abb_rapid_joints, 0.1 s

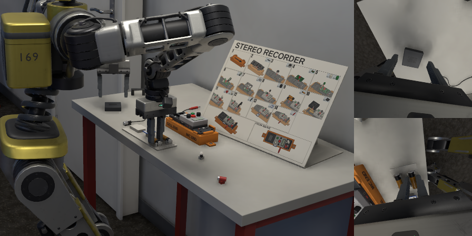R joints 102 10 -124 121 -97 57 3, 282 -26 26, 0 0 -100, -96 -28 0, 18. L joints 104 101 -124 137 -103 77 -64, 243 344 52, -2 -6 -100, 98 -21 0, 76. Torso joints 391. Base. Camera -181 -1461 615, 32 89 -33, 94 -33 4
T_ROB_R: MoveAbsJ [101.6,10.4,-123.9,121.1,-96.7,57.0,3.1], vmax, fine, tool0;
T_ROB_R: g_MoveTo 18.1;
T_ROB_L: MoveAbsJ [104.3,100.6,-124.3,136.8,-103.2,76.8,-64.0], vmax, fine, tool0;
T_ROB_L: g_MoveTo 76.5;
Set_torso [390.9];
Set_base [0.0,0.0,0.0];

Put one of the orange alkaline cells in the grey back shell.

T_ROB_R: g_MoveTo 6.8;
Set_base [-0.1,0.0,0.0];
